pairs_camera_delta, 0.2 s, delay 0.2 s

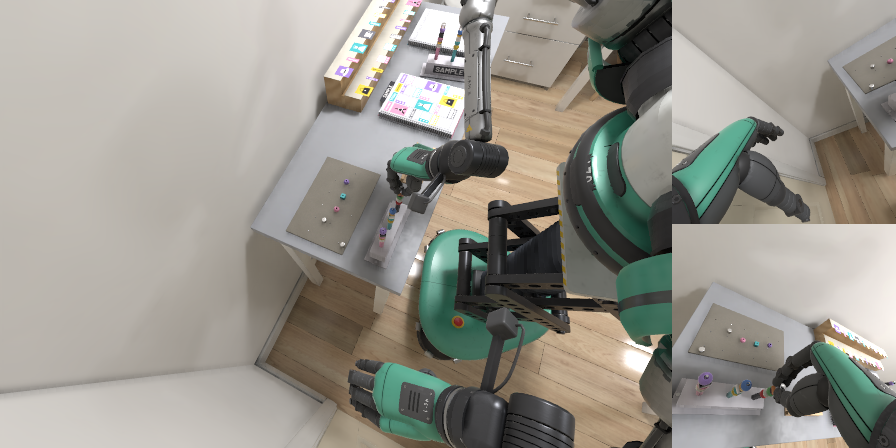R 143 -76 646, 9 39 92, -68 -65 35, 3, tips 15 38 124, 24 52 124, 7 60 126, -10 43 56, -22 42 51. L 93 236 458, 10 39 92, 97 16 -17, 96, tips 15 12 123, 21 -106 124, 4 -106 125, -13 -107 122, -28 -104 102. Base. Camera 1537, -10 -39 -92

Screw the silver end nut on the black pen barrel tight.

R: position x=+0 y=+0 z=+0 rotation rx=-0.2 ry=-1.3 rz=-3.0 grip=+2 thumb thumb_x=+0 thumb_y=-1 thumb_z=+0 index index_x=+0 index_y=+0 index_z=+0 middle middle_x=+0 middle_y=+1 middle_z=+0 ring ring_x=+0 ring_y=+0 ring_z=+0 little little_x=+0 little_y=+0 little_z=+0 | L: position x=+0 y=+0 z=+0 | base forward=+0 left=+0 turn_left=+0.0
